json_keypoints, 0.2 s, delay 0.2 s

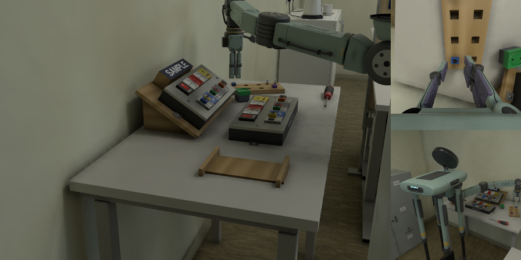R 677 -515 72, -1 1 -100, -25 97 1, 36. Base. Camera 495 1167 464, 18 -92 -35, -98 -19 -1
{"arm": {"points": [678.1, -516.3, 191.7, 684.4, -542.1, 71.4, 670.3, -487.7, 72.1]}, "base": [0.0, 0.0, 0.000]}

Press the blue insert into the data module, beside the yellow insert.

{"arm": {"points": [679.4, -516.5, 186.0, 686.3, -543.6, 65.9, 672.3, -489.1, 66.0]}, "base": [-0.1, 0.0, 0.000]}
